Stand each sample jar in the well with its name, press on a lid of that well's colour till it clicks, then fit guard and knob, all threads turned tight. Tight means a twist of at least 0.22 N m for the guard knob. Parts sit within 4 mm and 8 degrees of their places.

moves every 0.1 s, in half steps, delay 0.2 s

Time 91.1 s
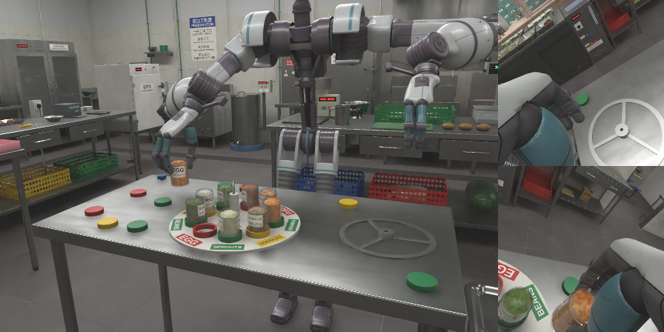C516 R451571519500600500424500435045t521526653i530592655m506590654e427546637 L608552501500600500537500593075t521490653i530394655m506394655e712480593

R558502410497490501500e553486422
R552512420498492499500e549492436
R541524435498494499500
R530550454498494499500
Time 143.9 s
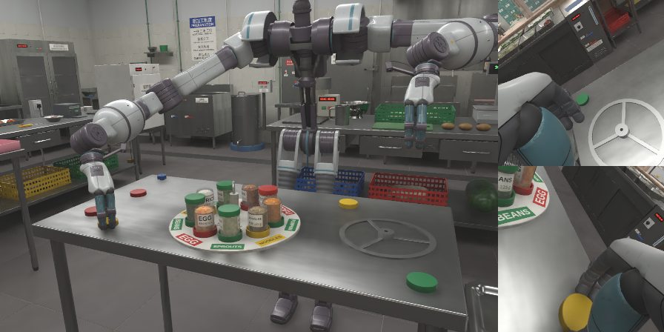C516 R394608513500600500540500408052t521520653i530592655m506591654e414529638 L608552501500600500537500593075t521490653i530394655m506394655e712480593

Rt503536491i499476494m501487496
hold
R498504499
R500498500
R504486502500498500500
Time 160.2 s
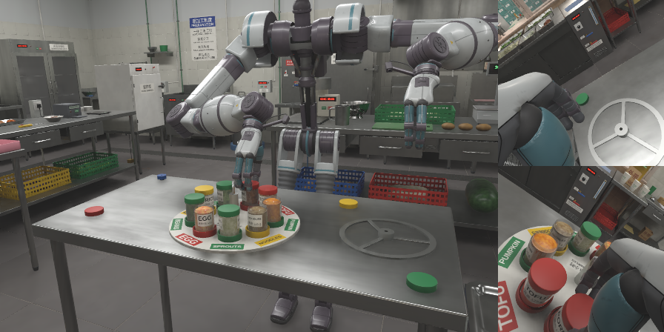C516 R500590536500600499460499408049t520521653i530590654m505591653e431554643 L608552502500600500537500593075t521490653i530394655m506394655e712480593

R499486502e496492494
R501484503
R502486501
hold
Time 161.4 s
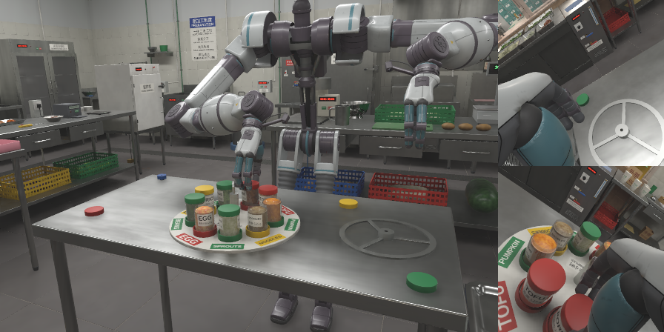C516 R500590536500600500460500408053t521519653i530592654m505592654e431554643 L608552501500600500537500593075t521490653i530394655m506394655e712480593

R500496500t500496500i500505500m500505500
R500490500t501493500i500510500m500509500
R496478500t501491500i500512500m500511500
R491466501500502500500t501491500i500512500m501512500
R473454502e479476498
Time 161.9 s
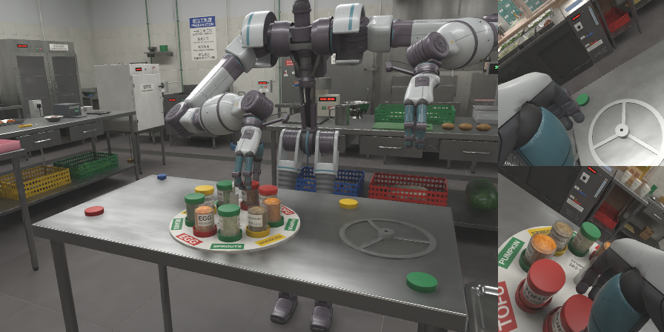C516 R500588536500600500460500408065t521514653i530599654m505599654e430553642 L608552501500600500537500593075t521490653i530394655m506394655e712480593

R452452501
R423464502500502500500
R402486501500504500500
R388500502500506500500e449468552
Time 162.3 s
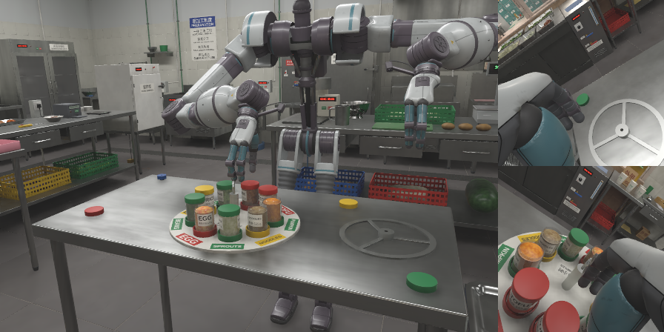C516 R493579536500600500460500409082t521507653i530608654m506609654e424548644 L608552501500600500537500593075t521490653i530394655m506394655e712480593

R386506501e450466555
R386508503500504500500e454466557
R386510503500504500500e459470554
R386510501500506500500e465470550
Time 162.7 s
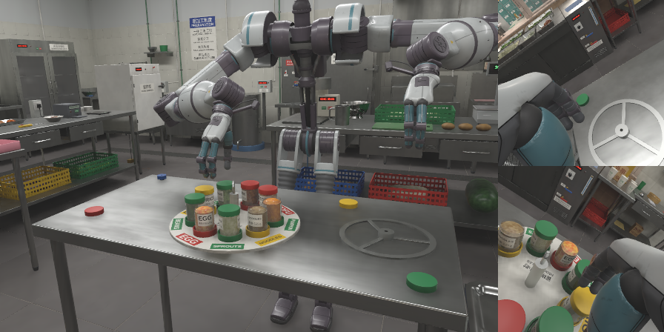C516 R470578537500600500457500410082t521507653i530608654m506609654e414541656 L608552501500600500537500593075t521490653i530394655m506394655e712480593

R386514501e469472548
R388516502500504500500e472474545
R387522504500506500500e476478542
R388520502e480478537
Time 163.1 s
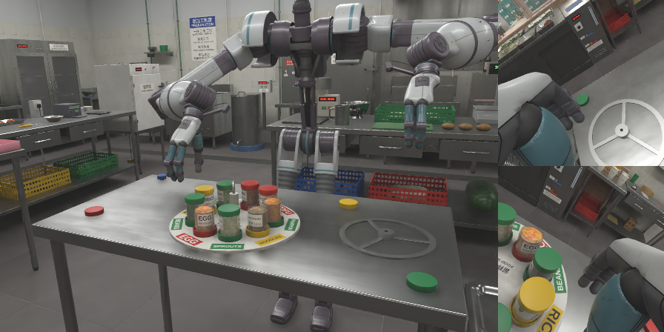C516 R446581537500600501454501411082t521507653i530608654m506609654e407535666 L608552501500600500537500593075t521490653i530394655m506394655e712480593

R388522502497504501500e483478534
R388522502497506501500e486480529
R388522502e486482522
R388522502500504500500
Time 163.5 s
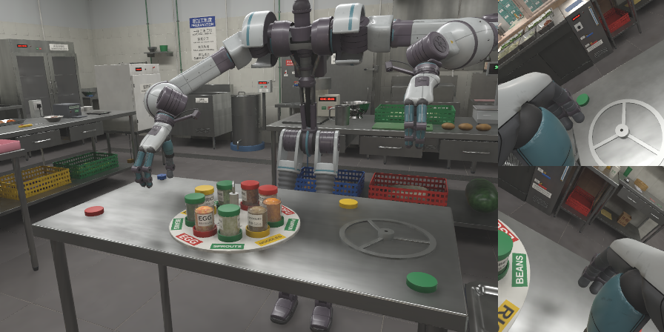C516 R422586537500600500451500413082t521507653i530608654m506609654e403530673 L608552501500600500537500593075t521490653i530394655m506394655e712480593

R388522502500504500500
R388520502499506502500
R390520503499506502500
R394522503
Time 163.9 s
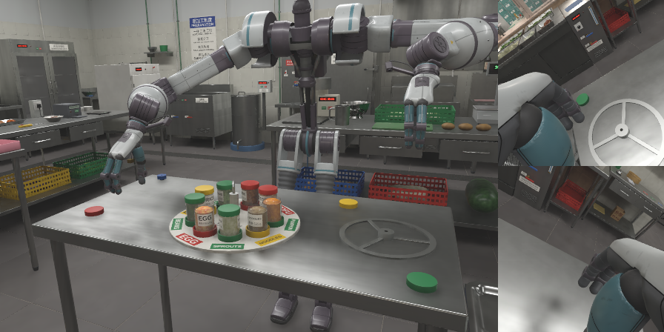C516 R398590538501600501448501414082t521507653i530608654m506609654e401528675 L608552501500600500537500593075t521490653i530394655m506394655e712480593

R405526503499504502500e498492495
R432530501
R459528500
R485520500
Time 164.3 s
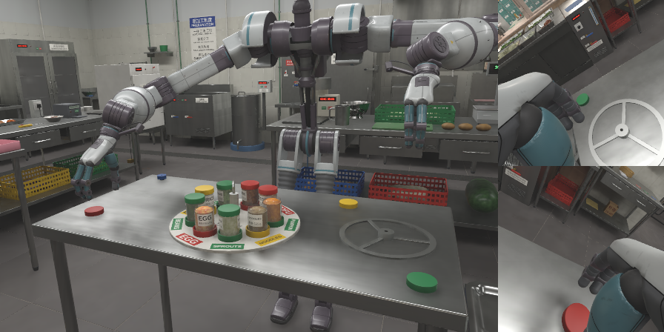C516 R377595538500600501445501416082t521507653i530608654m506609654e401527674 L608552501500600500537500593075t521490653i530394655m506394655e712480593

R496506500
hold
hold
hold
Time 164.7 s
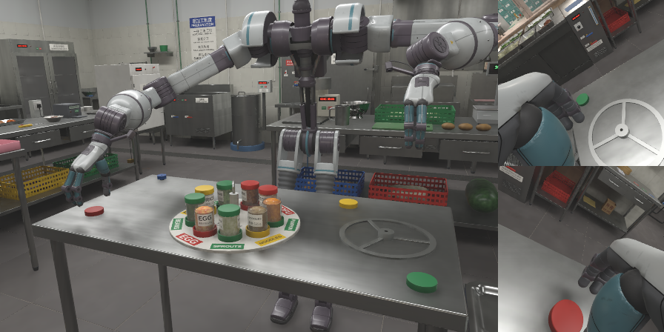C516 R373598538500600500445500416082t521507653i530608654m506609654e402527673 L608552501500600500537500593075t521490653i530394655m506394655e712480593

hold
R503510499t500505500i500495500m500497500
R505520498t500507500i500494500m500495500
R505532498i500494500
R503534497t500505500i500494500m500495500
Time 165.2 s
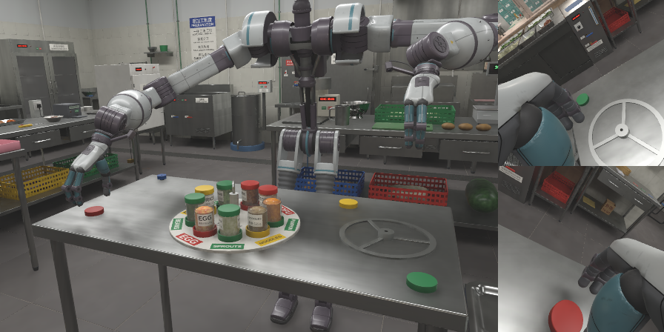C516 R374600538500600500445500416078t521509653i530606654m506608654e402528673 L608552501500600500537500593075t521490653i530394655m506394655e712480593

R501534498t500504500i500494500m500495500
R500530500t500504500i500495500
R500522500t500504500i500495500m500495500
R500516500t500504500i500495500m500496500
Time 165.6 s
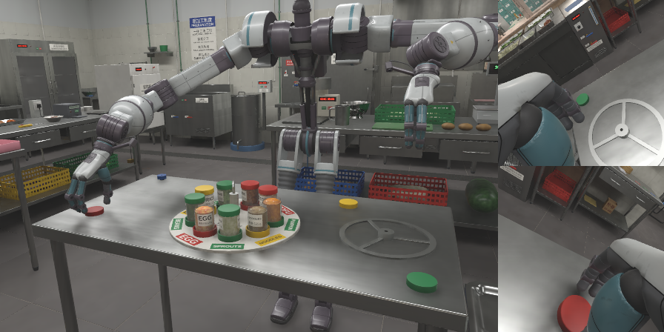C516 R374606538500600500445500416065t522515653i530598654m506601654e404531672 L608552501500600500537500593075t521490653i530394655m506394655e712480593

Rt500504500m500496500
Ri500496500m500496500
Rt500505500i500496500m500496500
Ri500496500m500496500
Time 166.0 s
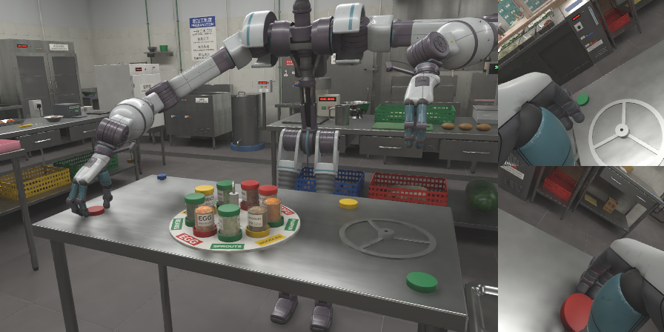C516 R375608538500600500445500416058t521517653i530594654m506596654e404532671 L608552502500600500537500593075t521490653i530394655m506394655e712480593

Rt500505500i500496500m500496500
Rt500501500i500501500m499496500
Ri500501500m499496500
Rt501513499i500493499m500498500
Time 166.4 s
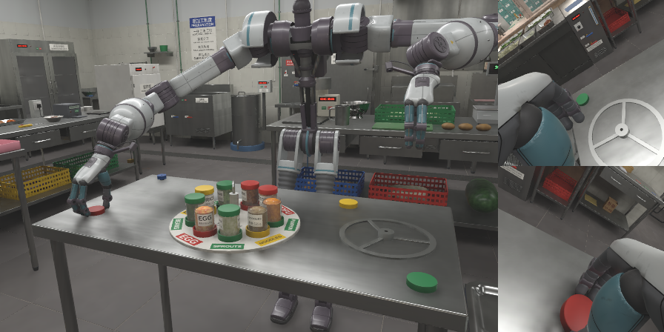C516 R375608537500600500445500416054t521518653i530591654m506592654e404532671 L608552501500600500537500593075t521490653i530394655m506394655e712480593

Rt502527495i500484497m501494498
Rt503538491i499477495m501490497
hold
R500504500t503537491i499477494m500487496
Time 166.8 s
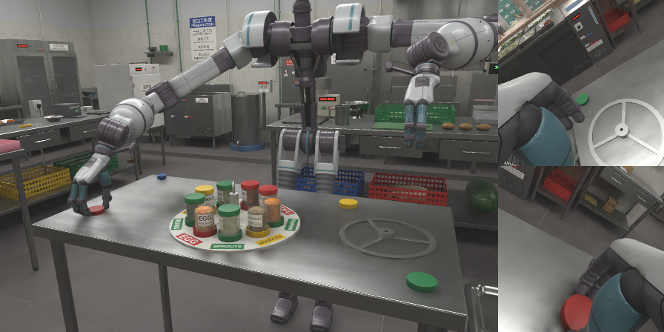C516 R375608538500600500445500416049t521521653i530590654m506591654e404532671 L608552501500600500537500593075t521490653i530394655m506394655e712480593

R500498500t503536491
R505484498500502500500
R517468492
R542458479500502500500
R566458467500504500500e502496479
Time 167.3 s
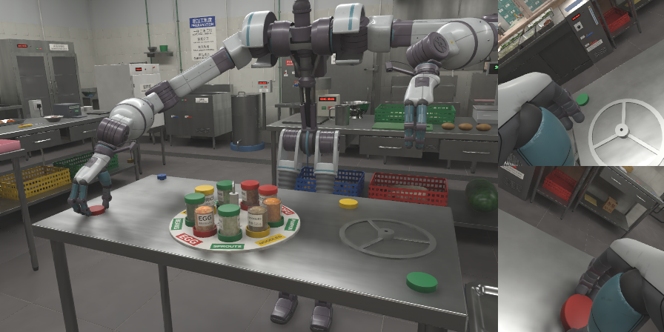C516 R375606537500600500444500417049t521521653i530590654m505591654e404531672 L608552501500600500537500593075t521490653i530394655m506394655e712480593

R585462458500504500500
R592462452500504500500
R597466450501504498500
R597466450501506498500
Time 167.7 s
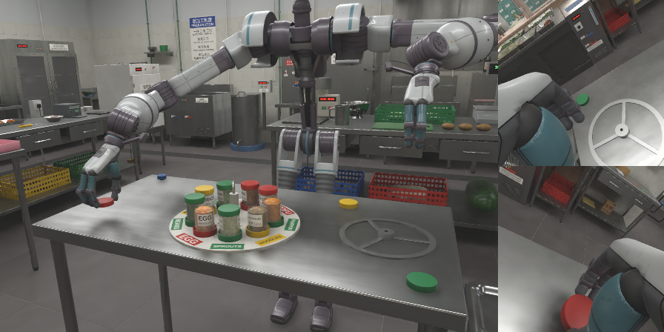C516 R390598530500600500442499418049t521521653i530590654m505591654e406532666 L608552501500600500537500593075t521490653i530394655m506394655e712480593

R597464452500506500500e524512443
R597464452502504501500e524508439
R597464452502504501500e529508436
R599468451500506500500e535512434
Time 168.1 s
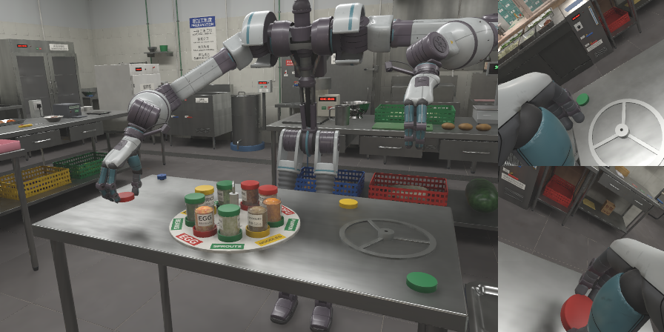C516 R410590520500600499439499421049t521521653i530590654m505591654e411535655 L608552501500600500537500593075t521490653i530394655m506394655e712480593

R597464450500506500500e538508431
R599468451500504500500e541508429
R600474449500504500500e547510426
R600484449500506500500e551510426
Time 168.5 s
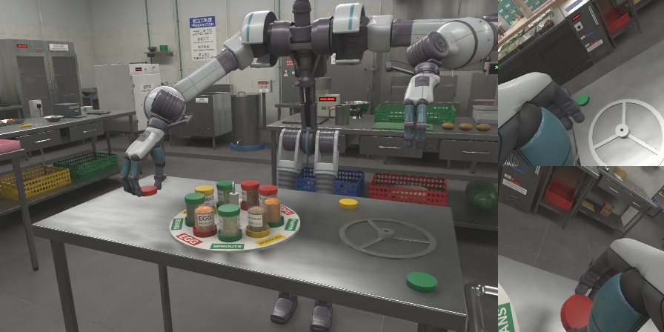C516 R431583510500600500436500423049t521521653i530590654m505591654e418537640 L608552501500600500537500593075t521490653i530394655m506394655e712480593

R600494449502506501500e557510427
R600498449502504501500e561508428
R597504452500504500500e563510434
R587512459500504500500e559510445
